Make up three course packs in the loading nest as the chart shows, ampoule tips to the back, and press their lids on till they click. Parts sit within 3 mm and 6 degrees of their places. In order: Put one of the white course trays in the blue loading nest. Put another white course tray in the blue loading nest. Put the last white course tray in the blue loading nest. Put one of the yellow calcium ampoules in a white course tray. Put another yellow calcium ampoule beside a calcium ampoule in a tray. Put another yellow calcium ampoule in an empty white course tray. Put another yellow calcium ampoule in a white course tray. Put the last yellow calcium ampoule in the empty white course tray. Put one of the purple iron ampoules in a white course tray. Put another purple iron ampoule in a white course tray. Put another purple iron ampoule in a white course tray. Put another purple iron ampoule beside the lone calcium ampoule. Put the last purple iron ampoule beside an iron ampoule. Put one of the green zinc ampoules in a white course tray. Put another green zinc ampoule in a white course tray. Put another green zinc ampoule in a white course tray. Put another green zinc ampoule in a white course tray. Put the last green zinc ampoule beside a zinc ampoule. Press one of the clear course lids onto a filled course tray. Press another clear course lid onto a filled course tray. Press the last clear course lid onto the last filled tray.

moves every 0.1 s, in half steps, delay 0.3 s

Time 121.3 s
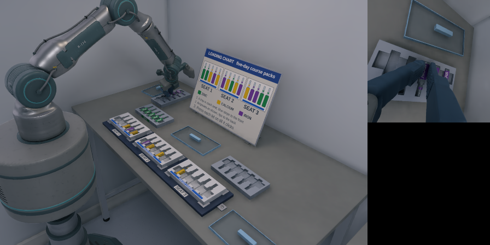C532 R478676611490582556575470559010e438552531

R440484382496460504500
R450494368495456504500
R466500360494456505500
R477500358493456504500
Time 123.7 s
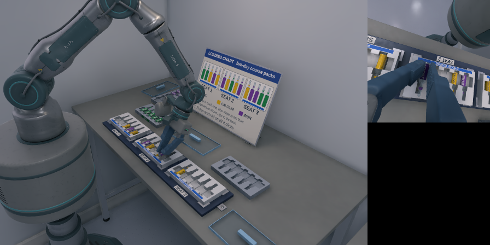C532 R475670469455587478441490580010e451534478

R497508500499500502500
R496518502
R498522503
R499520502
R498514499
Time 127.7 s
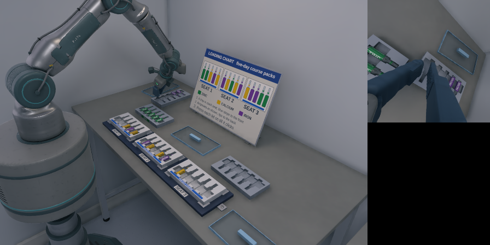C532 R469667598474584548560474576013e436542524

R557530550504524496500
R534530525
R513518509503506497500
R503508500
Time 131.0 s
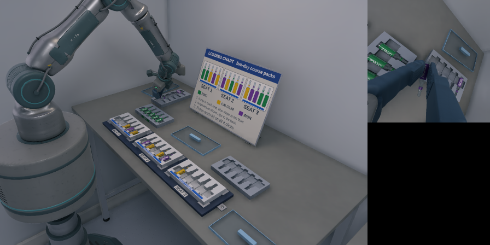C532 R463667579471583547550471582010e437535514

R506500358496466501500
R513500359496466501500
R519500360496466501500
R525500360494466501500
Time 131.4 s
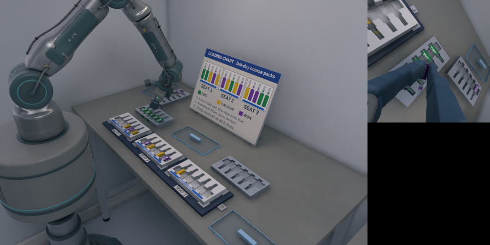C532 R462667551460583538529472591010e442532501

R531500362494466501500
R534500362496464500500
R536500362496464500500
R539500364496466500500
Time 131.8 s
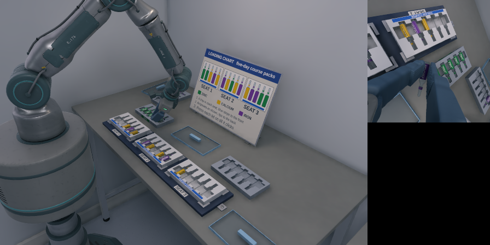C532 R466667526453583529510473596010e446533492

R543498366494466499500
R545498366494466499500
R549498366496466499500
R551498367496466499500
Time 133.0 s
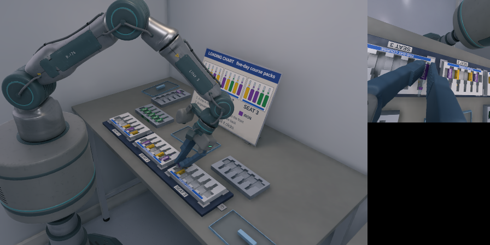C532 R493667448447584491447475581010e459546461

R498498499500498500500
hold
hold
R497510503
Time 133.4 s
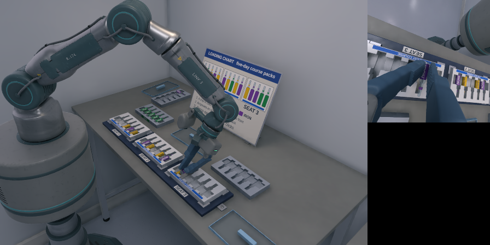C532 R496668443448584487443477579010e460547459

R496522505499500502500
R496530505
R499528502
R498518499
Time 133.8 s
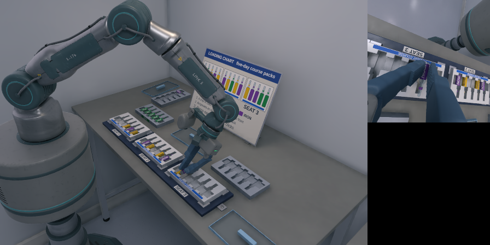C532 R496669443448584487442477578010e460548459

R497510500501500498510
R496504502501500498503
R496500502
hold
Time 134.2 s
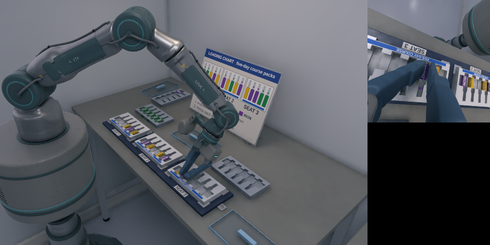C532 R496674443447584486442476578010e463552460

hold
hold
hold
hold
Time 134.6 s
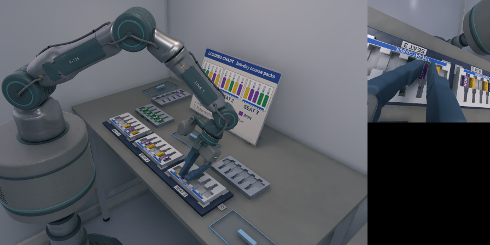C532 R496675444447584486442476578013e463552460

R497490500
R496480502
R491464508500502500500
R482456522500506500500
R463462553500514500500
R444480585502522501500
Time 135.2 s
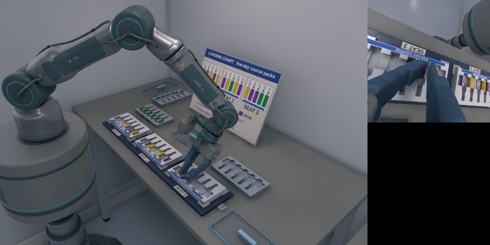C532 R495672444447584487442476578013e462550460

R430492610502528501500
R427496620502532501500
R427498626502532501500
R428498629504532502500
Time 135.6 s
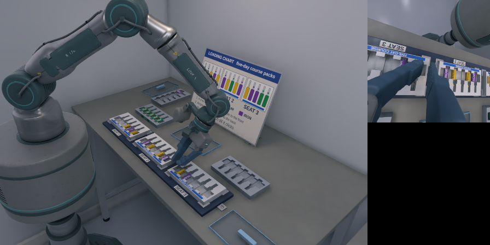C532 R486667459446584494453476585013e457542466

R431498631504534500500
R437498632504534500500
R441498634504534499500
R445498637504534501500
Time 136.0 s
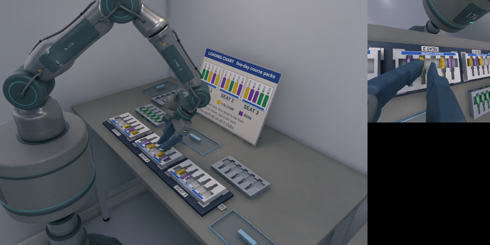C532 R473667482445584505471476593013e453536474

R451496639504534501500
R455496641504534501500
R463498643504534498500
R471498643504534498500
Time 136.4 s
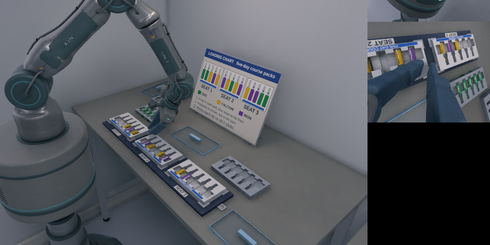C532 R461667512449584519496475597013e446531488

R480496645504534500500
R488496645504534500500
R498498646506534499500
R509498645506534499500
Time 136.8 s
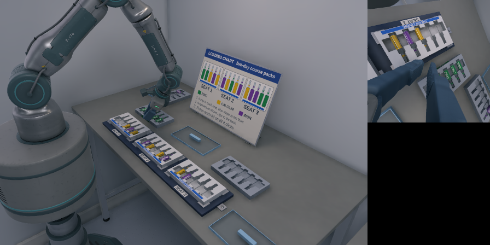C532 R455667537454584529515475596013e442530497

R522496643504534499500
R535494642504532499500
R547496638504532499500
R559496633504534498500
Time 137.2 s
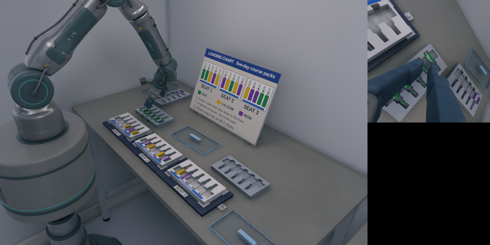C532 R456667566462583540536474589013e438532510

R572496627504534498500
R582496619503534498500
R590498610503534498500
R596502601504534495500
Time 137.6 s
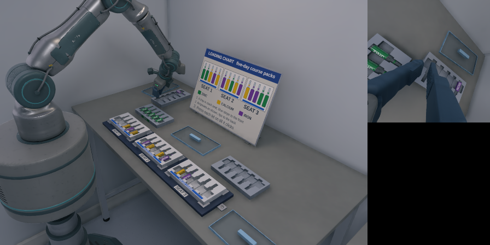C532 R469667597474583549557473577013e437542524

R584516581505528496500
R565530557503520497500
R539532529503512497500
R516522512
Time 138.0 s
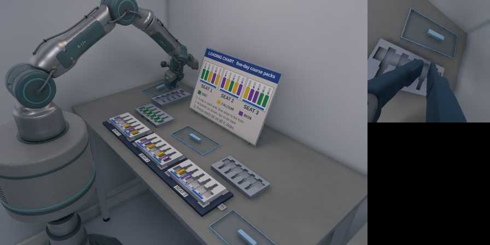C532 R485668615485583553571472565013e439551530

R504508501
hold
hold
R498498499
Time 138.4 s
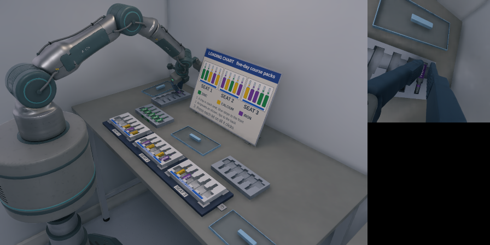C532 R491674621489583555575471559013e442562534

R498500499
R500506500500502500500
R502514501
R500518500
R498516499
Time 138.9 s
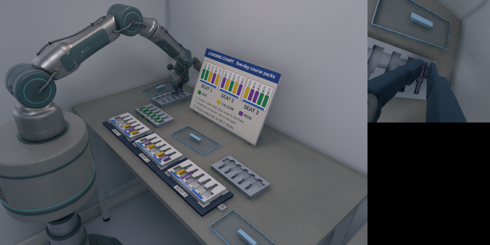C532 R492674621490583555575470559013e442562534

R497510497
R498506499500500500495
hold
hold
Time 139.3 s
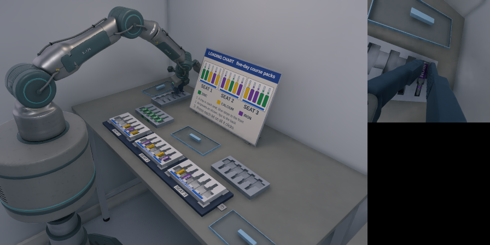C532 R492678621490583555576470558013e443565534

R498500499500500500496
hold
hold
R498498499
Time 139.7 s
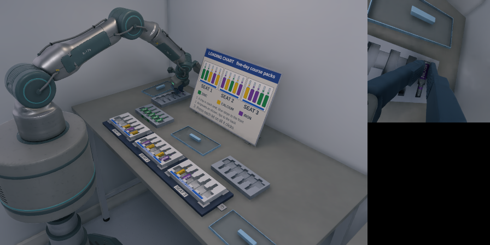C532 R492678621490583555576470558010e443565534

R498492499
R497482497
R488458490500496500500
R471442475500492500500
R444446451500484500500
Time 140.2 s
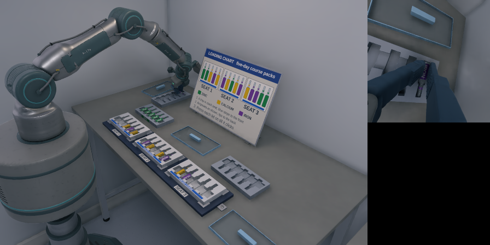C532 R492677621490583555576471559010e443565534

R421462429499478501500
R411480408499472501500
R410492398499470501500
R416500388498468504500
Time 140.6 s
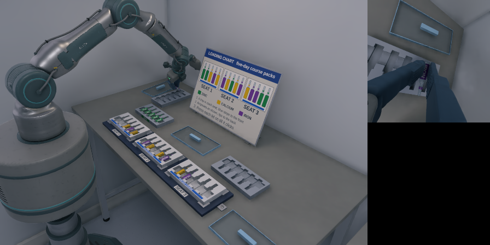C532 R485669615486583554571470564010e440555531

R425500381498468504500
R438500373497468502500
R446500369497468502500
R459500365497468502500
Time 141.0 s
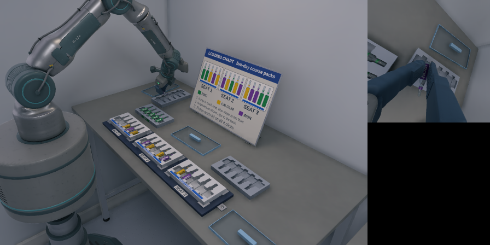C532 R467667594475583550557471577010e436541523

R471500363496468502500
R482500360496470502500
R491500359496470501500
R503502359496468501500
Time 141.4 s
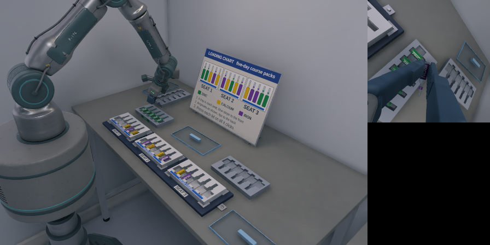C532 R457667564464583542537472588010e437532510

R512500359496468501500
R519500360496468501500
R525500361496468501500
R532500363496468500500
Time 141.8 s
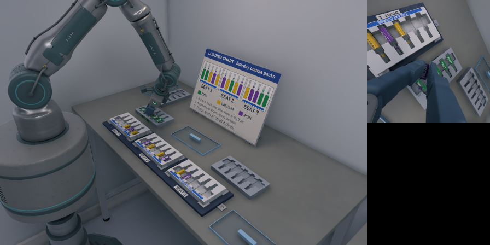C532 R457667540456583534520472594010e441530500

R540500365496470500500
R545500367496470500500
R547500367494468500500
R552498369494468499500
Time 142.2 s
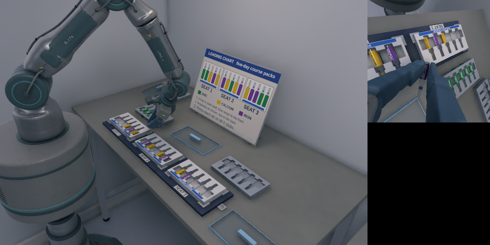C532 R464667509450583523498473596010e447531484

R555498370496468499500
R560498372496468499500
R564500373496468499500
R567500375496470501500
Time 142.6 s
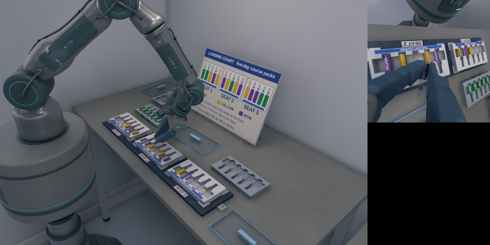C532 R473667486446584512480474594010e451534476

R568498376496470500500
R569498380496470498500
R567500386495470497500
R556506405497476498500
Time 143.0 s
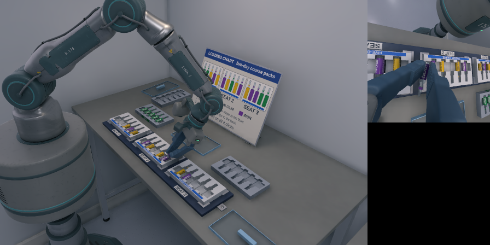C532 R486667461445583500461474588010e456541466

R541510431496482499500
R522512462496488499500
R509510484
hold
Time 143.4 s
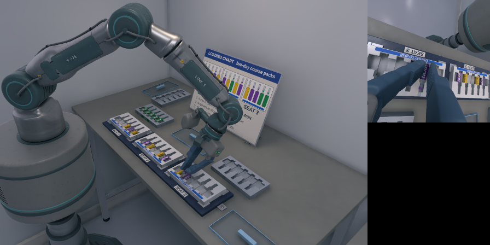C532 R499668439446584489445475580009e462551457

hold
R497498500501500498500
hold
hold
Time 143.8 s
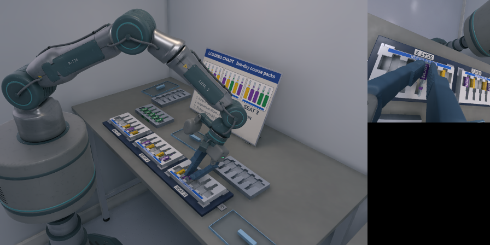C532 R501670437447584486443477578009e463553456

R498506499
R500516500
R500520500502498501500
R497518500
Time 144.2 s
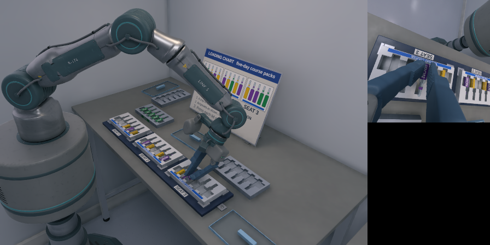C532 R501670437447584487442477578009e463553456

R496514499500500500500
R497508500498500499510
R497502500500500500503
R496498502
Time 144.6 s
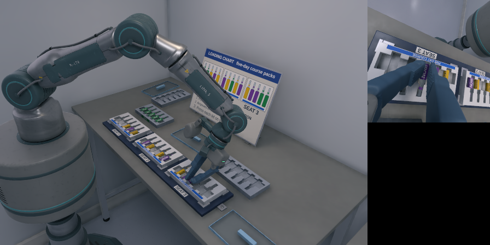C532 R501675437447584487442476578009e464557456

hold
hold
hold
hold
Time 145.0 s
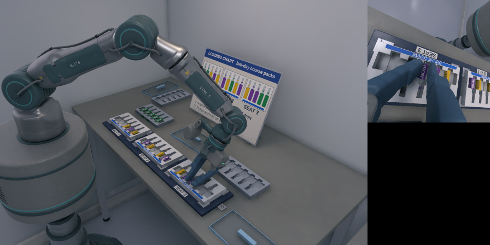C532 R501675437447583487442475578013e465557456

hold
hold
hold
R496496502
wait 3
R497490500
R497480500
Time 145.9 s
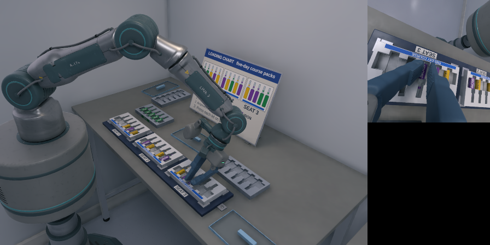C532 R500675437447584487442476578013e465557456

R494466508
R489456520501500498503
R480462553
R469476586
R459492614502500501496
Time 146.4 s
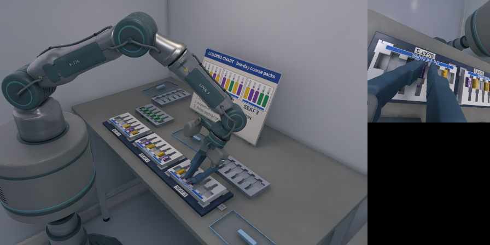C532 R500672438447584487442476578013e463554456

R456496624
R454496630503500503500
R454496633
R453498632503500503500
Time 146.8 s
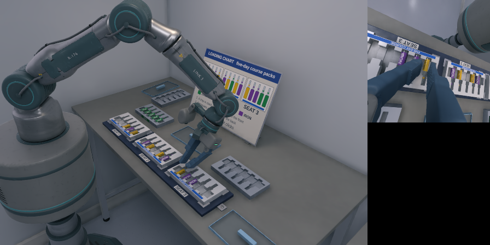C532 R494667456447584487442475578016e459545469

R453498632
R454498631504500501500
R455498632504500501500
R452498632504500501500
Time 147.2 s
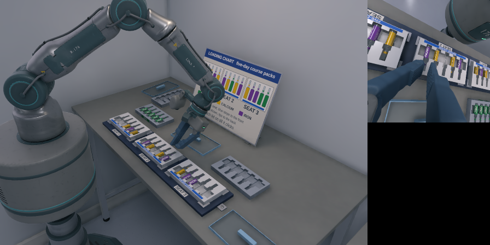C532 R486667480446583487442474577012e457542480

R453498633504500501500
R453498633504500501500
R455498630
R457502621503500503500
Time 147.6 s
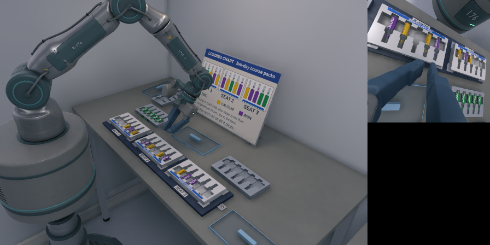C532 R476667510446583488441473576012e451541499

R461504607
R473506574504502501500
R485504542504502501500
R495502515
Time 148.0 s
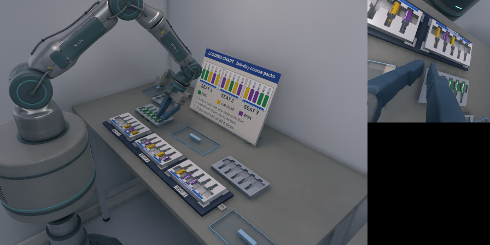C532 R468667535445583488441472576012e446544512

hold
hold
hold
R497508500
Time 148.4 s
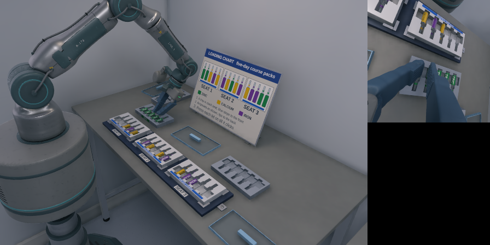C532 R465668543445583490442470575012e446545515

R497520500
R497530500
R497532500
R497530500
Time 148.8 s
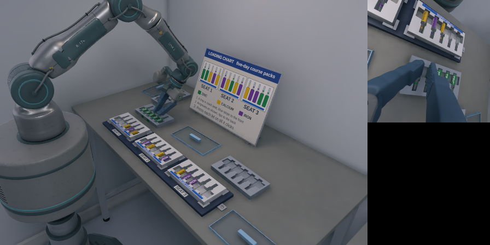C532 R465669543445583490442470576012e446545515

R498524499
R498514499
R498506499500500500496
R497502500
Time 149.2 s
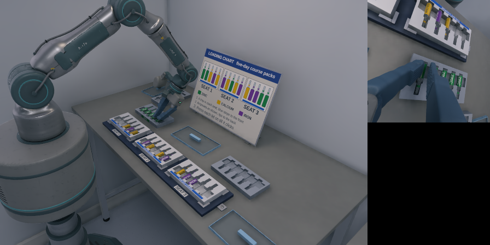C532 R465676543444582490442470576012e448550516

hold
hold
R497498500
R497492500500500500497
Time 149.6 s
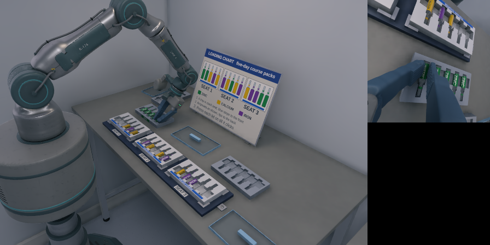C532 R465678543444582490442470576010e449551517

R494480500
R480458499
R460444498500500497500
R423450495
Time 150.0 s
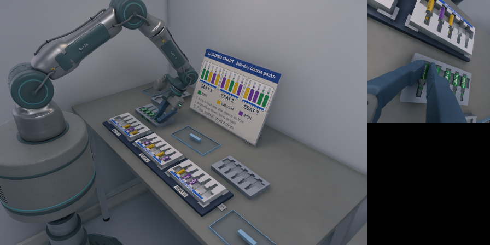C532 R465678543444582490442470576009e449551517

R390466493497500497500
R367484493494502498500
R363494492494502498500
R367504491494502498500
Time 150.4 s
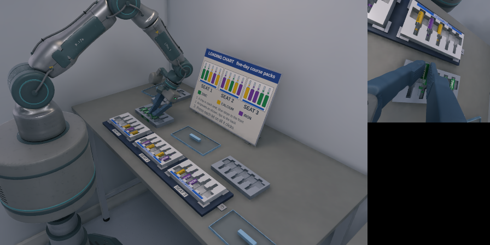C532 R458669542445583490442471576009e442541515

R383510491497502497500
R417510494498502499500
R454508496
R484504497
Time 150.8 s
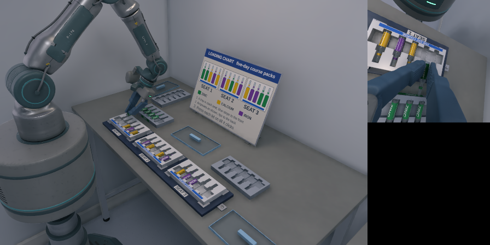C532 R431668541447584487442475577009e429530518

hold
hold
R498498499
hold
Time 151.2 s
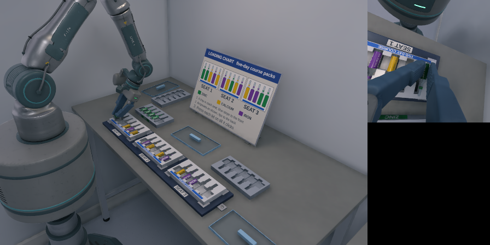C532 R420670540448584487442476578009e425528520

hold
hold
R498500499
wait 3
R501506498498500499500
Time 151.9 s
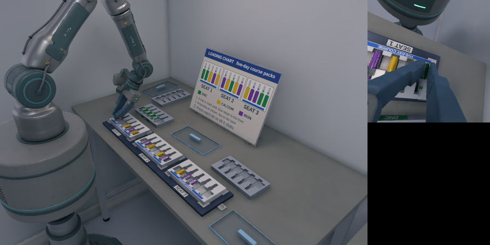C532 R420670540447584487442476578009e425528520

R504516498497498497500
R503522500
R503520500
R498514499
R498506499500500500504
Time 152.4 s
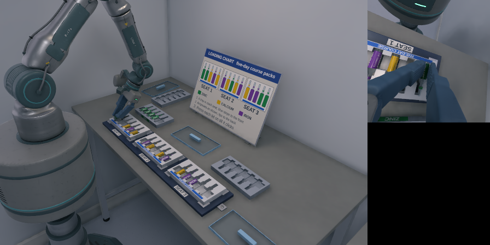C532 R420672540448584486442477578009e426531522

hold
R498498499
hold
hold
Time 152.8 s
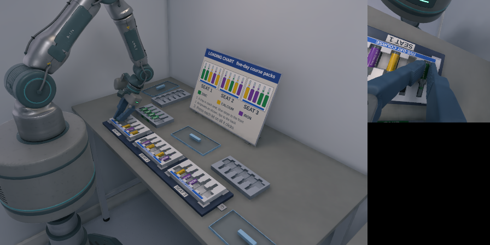C532 R420675540448584485442478578009e427532523

hold
R498498499
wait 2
R498492499
R498484499
R503470500
R514460501502500501500
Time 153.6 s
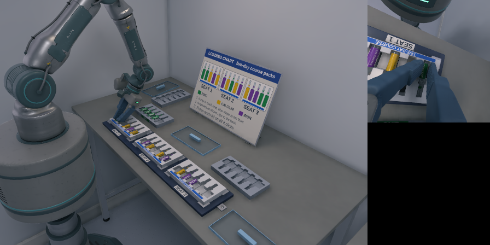C532 R420675540448584485442478578013e427532523

R542464508
R571476514503500503500
R599488521505498504500
R615496524505498504500
